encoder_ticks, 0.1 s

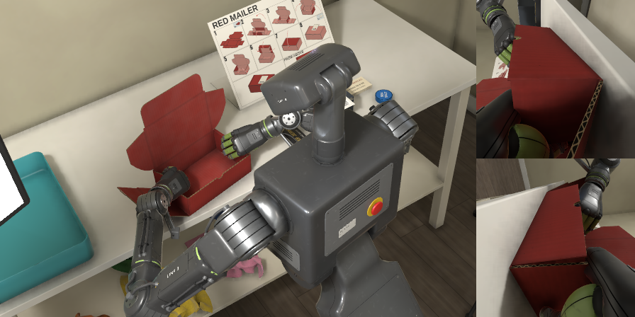R joints 24 37 -36 98 76 -39 -85, 526 -112 31, 68 19 -71, -6 98 20, 10, tips 16 29 125, 21 53 125, 4 54 125, -13 57 122, -27 63 109. L joints 29 38 -45 98 66 -32 -82, 545 105 32, 77 -11 -63, 8 99 -8, 0, tips 16 -42 124, 21 -55 126, 3 -51 125, -12 -48 123, -30 -49 109. Torso joints 415. Base. Camera -654 700 1391, 59 -41 -69, -64 -76 -9
2319,2473,1638,3167,2908,1605,1084,10,16,29,125,21,53,125,4,54,125,-13,57,122,-27,63,109,2382,2485,1535,3160,2799,1679,1120,0,16,-42,124,21,-55,126,3,-51,125,-12,-48,123,-30,-49,109,415,0,0,2048

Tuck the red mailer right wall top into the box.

2308,2471,1638,3168,2895,1623,1077,1,16,40,122,20,48,124,4,53,125,-13,54,121,-27,63,109,2376,2486,1530,3157,2823,1703,1082,0,17,-82,99,19,-30,113,5,-37,116,-12,-44,121,-29,-48,109,415,0,0,2048
